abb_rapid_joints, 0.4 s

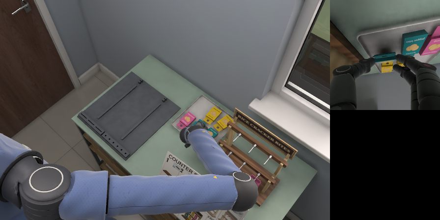R joints 68 55 -110 100 -25 -46 52, 794 -404 65, 58 -14 -81, 41 90 14, 49, tips 0 -36 176, 15 37 178, -15 33 178. Torso joints 905. Base. Camera 19 -694 1620, 43 31 -85, 52 -85 -4
MoveAbsJ [68.4,55.0,-110.1,100.2,-24.9,-45.8,52.0], vmax, fine, tool0;
g_MoveTo 48.5;
Set_thumb [0.0,-36.3,176.4];
Set_index [15.2,36.6,177.9];
Set_middle [-15.2,32.7,177.6];
Set_torso [904.8];
Set_base [0.0,0.0,0.0];

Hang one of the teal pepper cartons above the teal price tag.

MoveAbsJ [73.3,56.1,-113.1,103.7,-29.3,-45.0,41.9], vmax, fine, tool0;
g_MoveTo 29.6;
Set_thumb [0.0,-26.9,174.1];
Set_index [15.2,25.1,176.3];
Set_middle [-15.2,26.3,176.3];
